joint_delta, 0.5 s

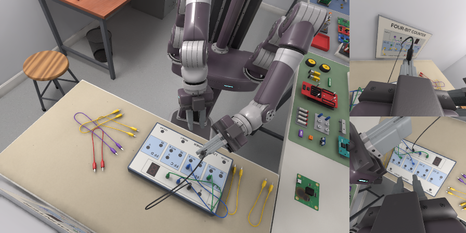R joints -9 5 18 95 19 41 -23, 496 -71 277, 34 27 -90, 37 -92 -14, 27. L joints -12 23 15 100 133 44 -137, 605 -46 309, 71 -67 -21, -64 -74 22, 3. Torso joints 713. Base. Camera 844 -139 806, -56 -1 -83, -20 97 12

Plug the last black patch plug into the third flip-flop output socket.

R499536428537496504504500 L494439682527576607329498 T498 B500500500
